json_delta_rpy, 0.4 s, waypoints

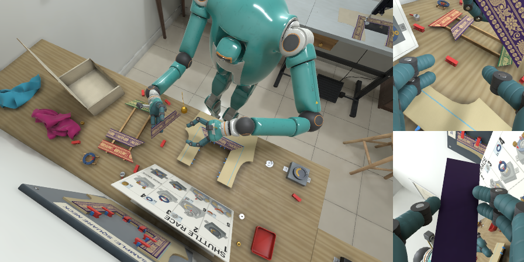R 624 42 221, 46 82 35, 57 3 -82, 40, tips 0 -29 145, 12 24 146, -12 30 147. L 553 137 149, 58 -70 -42, -69 -69 21, 55, tips 0 37 145, 12 -35 147, -12 -35 147. Base. Camera 762 365 858, -30 -28 -91, -68 74 0

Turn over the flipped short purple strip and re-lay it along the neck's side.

{"right": {"position": {"x": -0.3, "y": -0.8, "z": 1.0}, "grip": 0.21, "thumb": {"thumb_x": 0.0, "thumb_y": 4.0, "thumb_z": -0.8}, "index": {"index_x": 0.0, "index_y": -0.1, "index_z": 0.1}, "middle": {"middle_x": 0.0, "middle_y": -5.9, "middle_z": -1.0}}, "left": {"position": {"x": 20.0, "y": -29.2, "z": 35.0}, "rotation": {"roll": -22.4, "pitch": 3.9, "yaw": 10.2}, "thumb": {"thumb_x": 0.0, "thumb_y": -0.3, "thumb_z": 0.3}, "index": {"index_x": 0.0, "index_y": -0.1, "index_z": 0.0}, "middle": {"middle_x": 0.0, "middle_y": -0.2, "middle_z": 0.1}}, "base": {"forward": -0.4, "left": 0.5, "turn_left": 0.0}}
